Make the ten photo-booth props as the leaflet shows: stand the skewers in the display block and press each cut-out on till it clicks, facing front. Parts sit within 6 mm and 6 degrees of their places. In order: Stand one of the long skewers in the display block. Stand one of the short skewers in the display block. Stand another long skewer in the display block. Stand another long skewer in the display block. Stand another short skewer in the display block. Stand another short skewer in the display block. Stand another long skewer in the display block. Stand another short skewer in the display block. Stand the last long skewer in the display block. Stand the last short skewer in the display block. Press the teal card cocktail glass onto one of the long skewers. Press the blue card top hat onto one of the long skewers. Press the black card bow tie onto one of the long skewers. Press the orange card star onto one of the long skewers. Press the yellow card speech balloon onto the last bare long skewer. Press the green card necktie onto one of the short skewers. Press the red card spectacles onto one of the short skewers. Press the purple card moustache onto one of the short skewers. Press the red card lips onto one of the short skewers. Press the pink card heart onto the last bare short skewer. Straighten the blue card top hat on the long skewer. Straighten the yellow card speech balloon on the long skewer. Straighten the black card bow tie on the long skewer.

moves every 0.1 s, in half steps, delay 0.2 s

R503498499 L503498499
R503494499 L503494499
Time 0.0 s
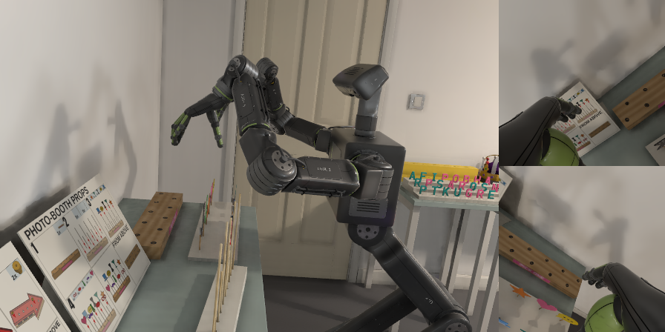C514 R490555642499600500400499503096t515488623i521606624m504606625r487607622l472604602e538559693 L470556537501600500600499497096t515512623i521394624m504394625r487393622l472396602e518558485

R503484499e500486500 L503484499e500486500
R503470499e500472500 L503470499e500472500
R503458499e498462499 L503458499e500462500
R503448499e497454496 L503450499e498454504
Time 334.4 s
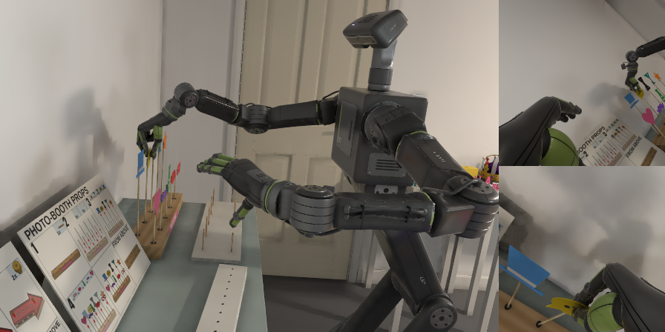C514 R425578591496600498400496499000t514538624i523549625m506551625r490540561l479540555e511551637 L492563454443562554545579458096t515512623i521394624m504394625r487393622l472396602e601554433

hold
R504500502500500500500
R504502502r500501498l500501499
hold
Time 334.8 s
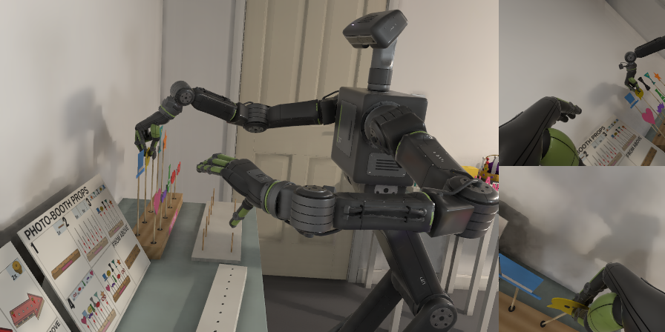C514 R424577592501600492400501503000t514538624i523549625m506551625r490541558l479540552e511550636 L492563454443562554545579458096t515512623i521394624m504394625r487393622l472396602e601554433

hold
Rr499502499l500501499
hold
R503498504498500499500
R501496503494506494500
R500494504490512490500
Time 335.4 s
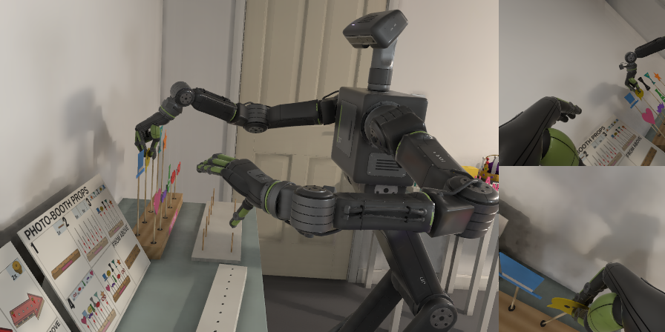C514 R424578592501600493400501503000t514538624i523549625m506551625r490543556l478542551e511550636 L492563454443562554545579458096t515512623i521394624m504394625r487393622l472396602e601554433

hold
R503498504496502498500
R503500504
R503502504
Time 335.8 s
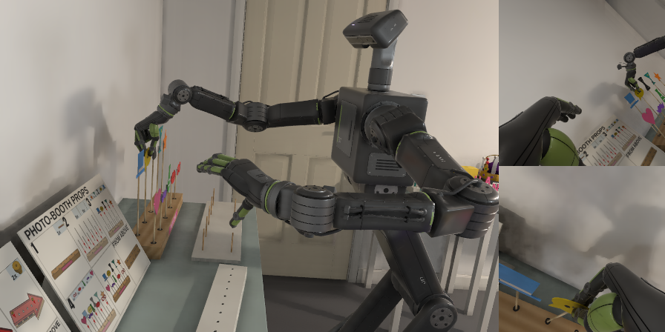C514 R423577592505599488400506508000t514538624i523549625m506551625r490543556l478542551e510549634 L492563454443562554545579458096t515512623i521394624m504394625r487393622l472396602e601554433

hold
hold
hold
Rt501507498i500499500m500498499
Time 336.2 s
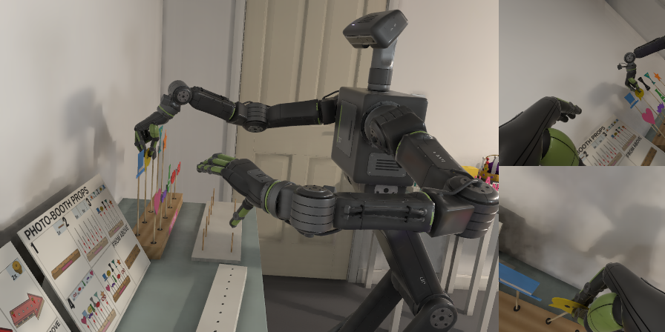C514 R423578592505599487400506508000t514538624i523549625m506551625r490543556l478542551e510549634 L492563454443562554545579458096t515512623i521394624m504394625r487393622l472396602e601554433

Rt500499500i500501500m500499500
Rt500498500i500502501m500502500
Rt500496500i501507502m500504500
Rt500492500i500514501m500512500r500499502l500499501
Ri500513500m500511500r501496503l501497503
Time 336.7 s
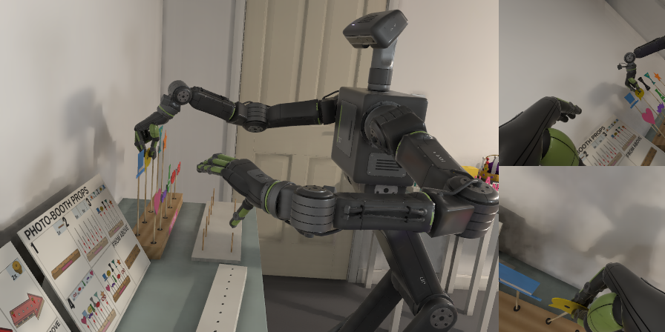C514 R423578592505599487400506508000t514536625i523549625m506551625r490543556l478542551e510549634 L492563454443562554545579458096t515512623i521394624m504394625r487393622l472396602e601554433

Rt501498500r500499505l501497504
Ri500503499m500502500r500499504l500499504
Rr500501505l500500503
Rr500499505
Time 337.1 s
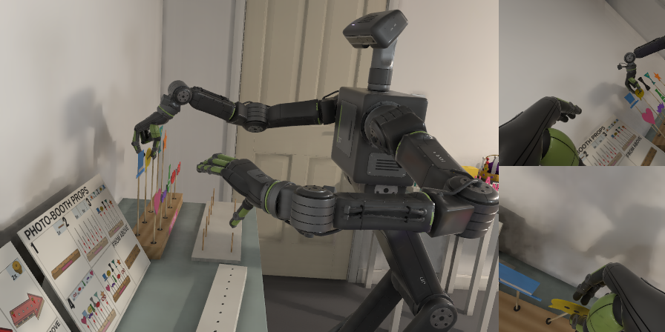C514 R423578592505599487400506508019t514529625i523562626m506563625r490540559l478540553e510549634 L492563454443562554545579458096t515512623i521394624m504394625r487393622l472396602e601554433

R503490504l501500502
R503474504r500500502
R501454503r500500501l500500502
R502438501r500500501l500500502
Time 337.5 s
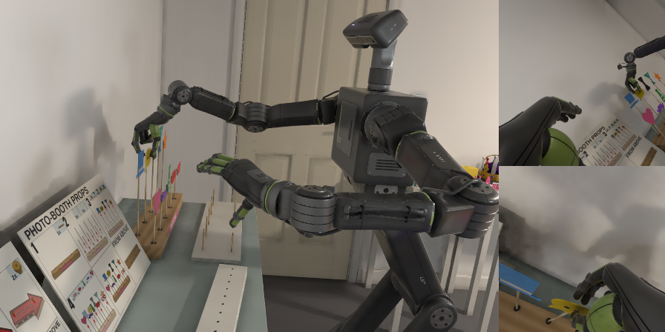C514 R424577592505599487400506508017t515531625i523562625m506563625r490540565l478540557e510549634 L492563454443562554545579458096t515512623i521394624m504394625r487393622l472396602e601554433

R504434514504498502500
R504440531506496506500
R505444555507494508500
R505446575509492509500
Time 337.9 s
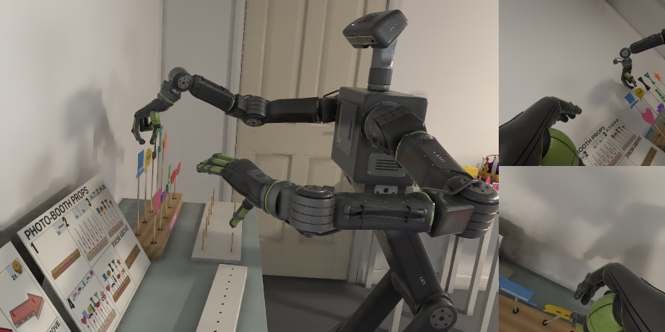C514 R423566593505599488400505507017t515531625i523562625m506563625r490540566l478539559e509543634 L492563453443562554545579458096t515512623i521394624m504394625r487393622l472396602e601554433

R506450582510490510500
R505460580509490509500
R503476565508494506500e512490536
R503492545506496506500e508494527
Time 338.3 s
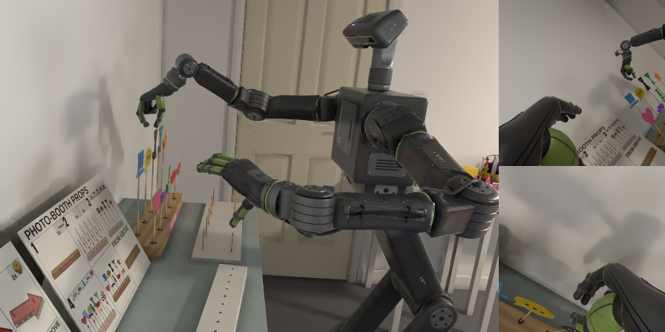C514 R424556605499600494400499503017t515531625i523562625m506563625r490540566l478540559e511539643 L492563454443562554545579458096t515512623i521394624m504394625r487393622l472396602e601554433

R503500524
R503502511502498501500
hold
hold
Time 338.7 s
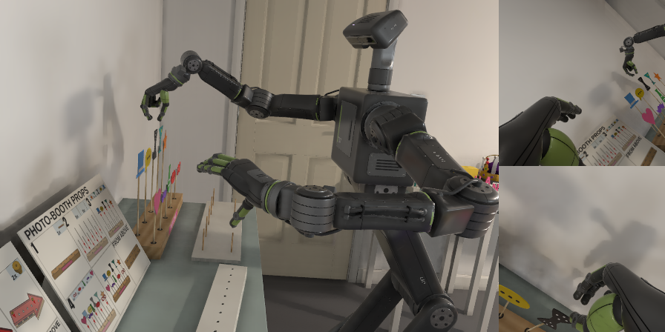C514 R424552618494600500400494498017t515531625i523562625m506563625r490540566l478540559e513538649 L492563454443562554545579458096t515512623i521394624m504394625r487393622l472396602e601554433

hold
R506510501
R510522499
R508534498
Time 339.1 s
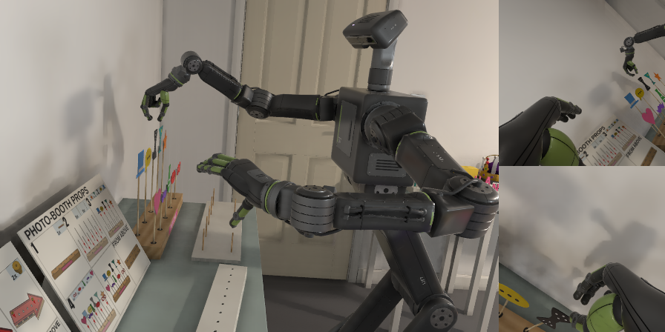C514 R424552618494600500400494497017t515531625i523562625m506563625r490540566l478540559e513538650 L492563453443562554545579458096t515512623i521394624m504394625r487393622l472396602e601554433

R508542498
R506544501
R504540502
R502530501
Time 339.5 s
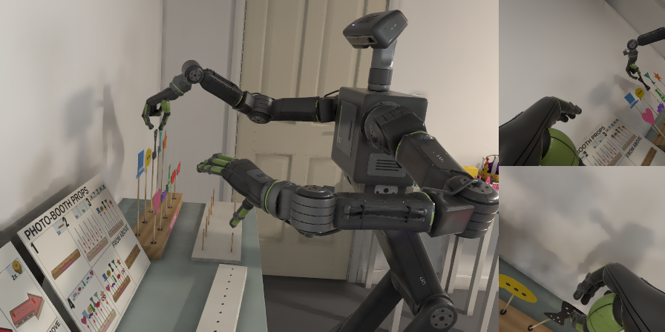C514 R425561617494600500400494497017t515531625i523562625m506563625r490540566l478540559e515543652 L492563454443562554545579458096t515512623i521394624m504394625r487393622l472396602e601554433

R504522502
R503510504
hold
hold
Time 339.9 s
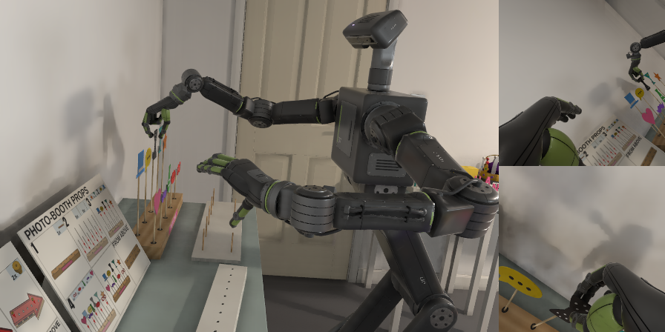C514 R425567617494600500400494497017t515531625i523562625m506563625r490540566l478540559e516547653 L492563454443562554545579458096t515512623i521394624m504394625r487393622l472396602e601554433

hold
R502498501t500506500i500495500m500496500
hold
Ri500495500m500496500
Rt500505500i500495500m500495500
Rt500505500i500495500
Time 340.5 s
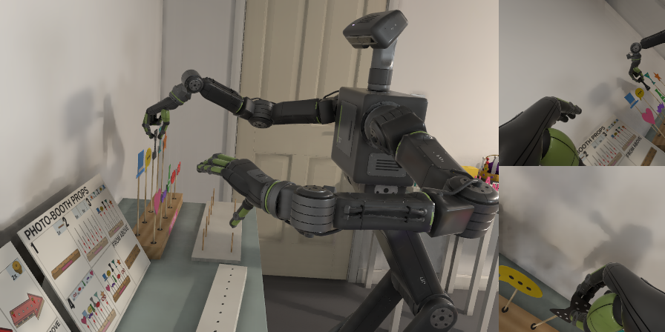C514 R425567617494600500400494497010t515535625i523559625m506560625r490540566l478540559e516548652 L492563454443562554545579458096t515512623i521394624m504394625r487393622l472396602e601554433

Rt500505500i500494500m500495500
Rt500505500m500495500
Rt500503499i500498499m500499500
Rt500509496i499497498m500498498r500500499l501500499
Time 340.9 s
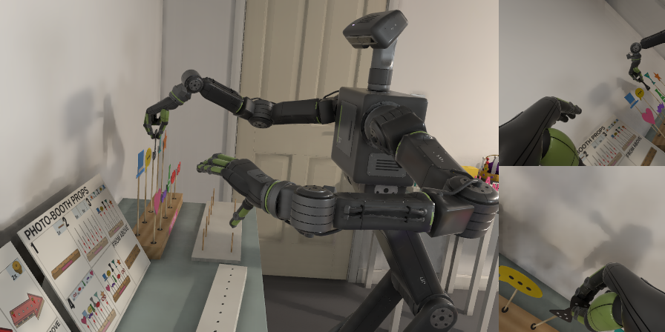C514 R425567617494600500400494497000t515540625i524554626m506555625r490540566l478540559e516548652 L492563454443562554545579458096t515512623i521394624m504394625r487393622l472396602e601554433

Rt501514494i499495497m499497497r500500497l501500497
Rt501514495i498494498m499495497
Rr500500497
Ri498493498r500500497l500500498
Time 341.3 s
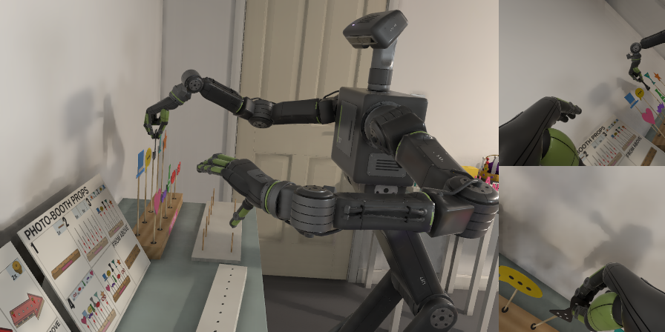C514 R425567617494600500400494497000t515541624i524553625m507554625r490540565l479540558e516548652 L492563454443562554545579458096t515512623i521394624m504394625r487393622l472396602e601554433

Ri499493497l500500498
Rr500500497l500501498
R501496503498502499500
R500494504495504497500r500501497l500501498
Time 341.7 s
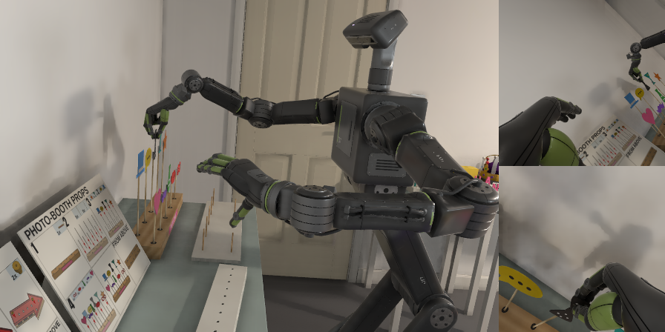C514 R425567617494600500400494497000t515542624i523553626m506554625r490540562l479540555e516548652 L492563454443562554545579458096t515512623i521394624m504394625r487393622l472396602e601554433

R497494505494506494500
R494496506492508494500
R497496505494506494500t502512495r500501498l500501498
hold
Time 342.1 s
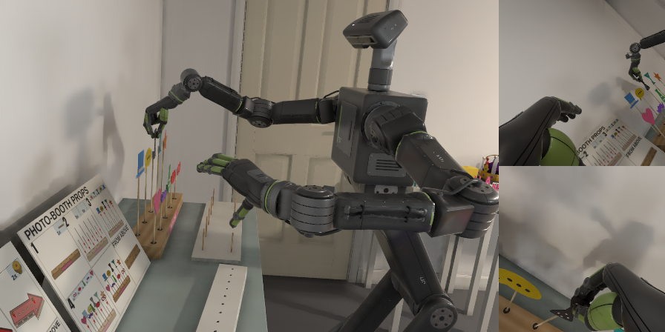C514 R425567617496600497400496500000t515542624i524553625m506554625r490541558l478541553e515547651 L492563454443562554545579458096t515512623i521394624m504394625r487393622l472396602e601554433

R504498502
R502502501r499501499
R501504503
hold
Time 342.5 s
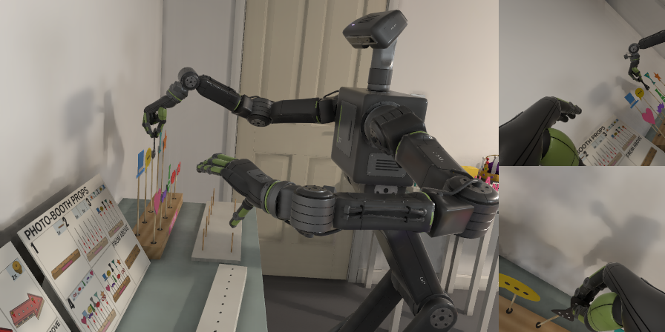C514 R424567618499600495400499503000t515541624i524553625m506554625r490541557l478542551e515546650 L492563454443562554545579458096t515512623i521394624m504394625r487393622l472396602e601554433

hold
R504498502
hold
Rt501506498i499497499m500497499
Rt500501500i500499500m500499500
Rt500498500i500502500m500502500
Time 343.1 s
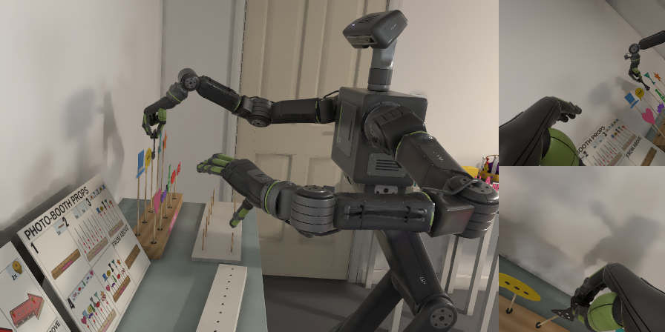C514 R424567618499600495400499503000t515541624i524553625m506554625r490542556l478542551e515546650 L492563454443562554545579458096t515512623i521394624m504394625r487393622l472396602e601554433

Rt500496500i500504500m500505500
Rt500492499i500511500m500509500r500499502l500499501
Rt500492500i500509500r501497503l501497503
Ri500505500m500504500r500499506l500499504
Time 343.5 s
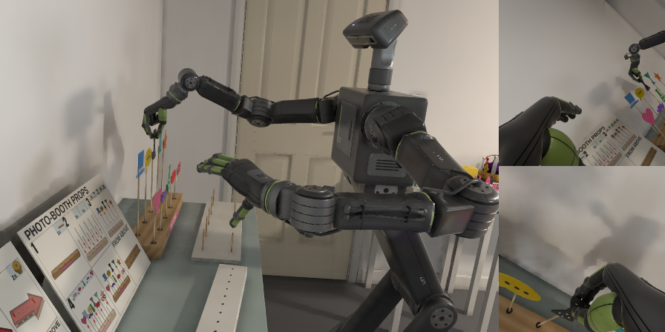C514 R424567618499600495400499503000t515539624i524554625m506555625r490542556l478542551e515546650 L492563454443562554545579458096t515512623i521394624m504394625r487393622l472396602e601554433

Rr500500504l500499503
R504488502r500500503l500501504
R504472502r500500502l501499504
R501454503r500500502l501499504
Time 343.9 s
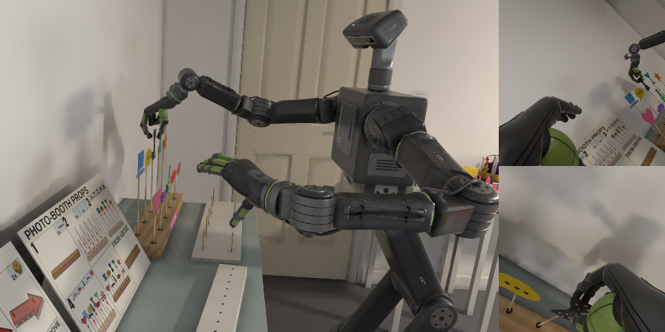C514 R424567618499600495400499503017t515531624i524563625m506563625r490540561l478540554e515546650 L492563454443562554545579458096t515512623i521394624m504394625r487393622l472396602e601554433

R503440504r500500502
R517442507r500500502
R539462516r500500502
R563480527e529508556
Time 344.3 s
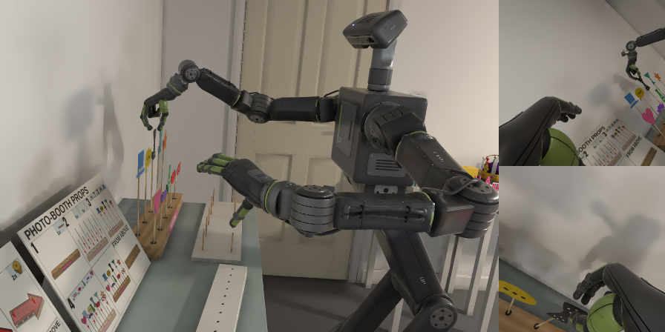C514 R424560618499600495400499503017t515531624i524562625m506563625r490540563l479539559e513541649 L492563454443562554545579458096t515512623i521394624m504394625r487393622l472396602e601554433

R581490535
R593496539
R597500539
R596500536
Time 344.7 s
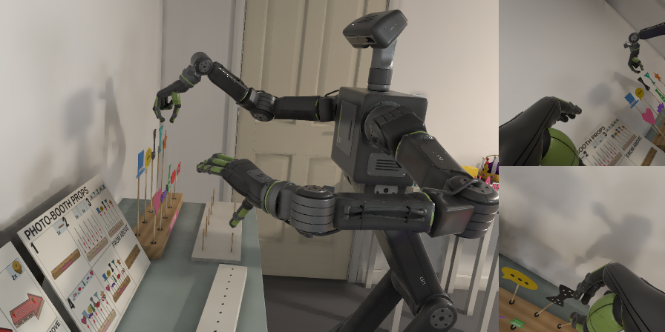C514 R436553622498600495400498503017t515531624i524562625m506563625r490540566l479539559e519542660 L492563454443562554545579458096t515512623i521394624m504394625r487393622l472396602e601554433

R596502538
R594504537
R584504534
R569502528
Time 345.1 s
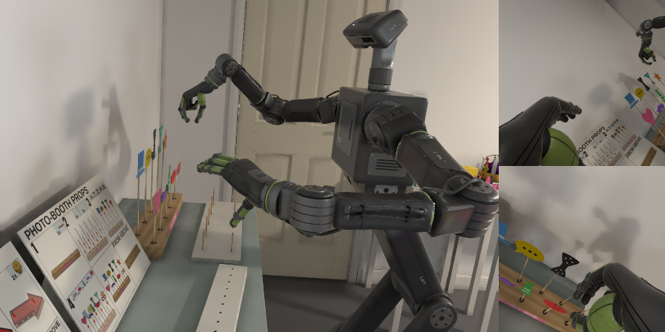C514 R457553630498600495400498503017t515531624i524562625m506563625r490540566l479539559e532547675 L492563454443562554545579458096t515512623i521394624m504394625r487393622l472396602e601554433

R549502519
R528502511
hold
hold
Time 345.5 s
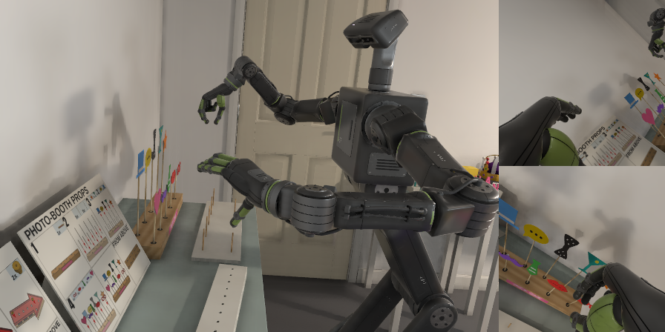C514 R471554636498600495400498503017t515531624i524562625m506563625r490540566l479539559e543547684 L492563454443562554545579458096t515512623i521394624m504394625r487393622l472396602e601554433

hold
R504498502
hold
hold
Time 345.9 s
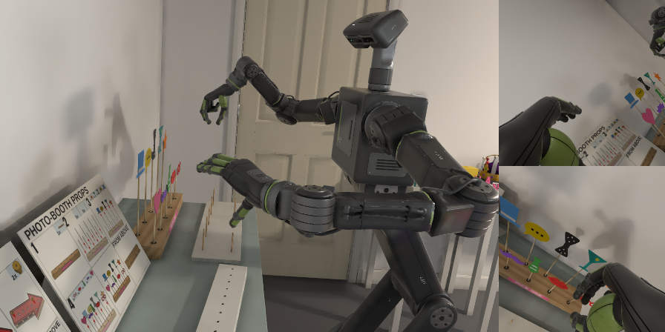C514 R472555636499600495400499503017t515531624i524562625m506563625r490540566l479539559e544547685 L492563454443562554545579458096t515512623i521394624m504394625r487393622l472396602e601553433

hold
hold
hold
hold
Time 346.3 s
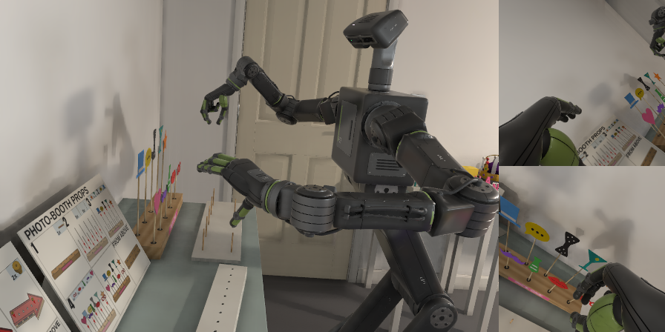C514 R473554637499600495400499503017t515531624i524562625m506563625r490540566l479539559e544547685 L492563454443562554545579458096t515512623i521394624m504394625r487393622l472396602e601554433

hold
hold
hold
hold
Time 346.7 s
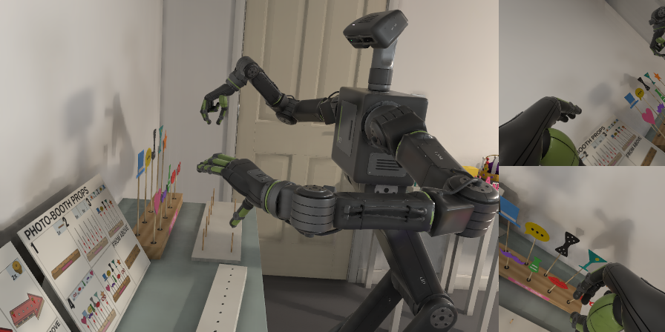C514 R473554637499600495400499503017t515531624i524562625m506563625r490540566l479539559e544547685 L492563454443562554545579458096t515512623i521394624m504394625r487393622l472396602e601554433

hold
hold
hold
hold
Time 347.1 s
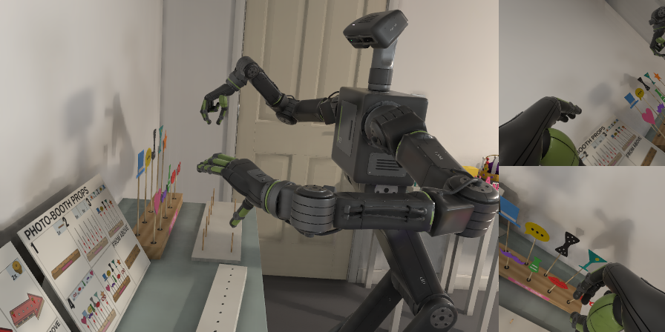C514 R473554637499600495400499503017t515531624i524562625m506563625r490540566l479539559e544547685 L492563454443562554545579458096t515512623i521394624m504394625r487393622l472396602e601554433

done
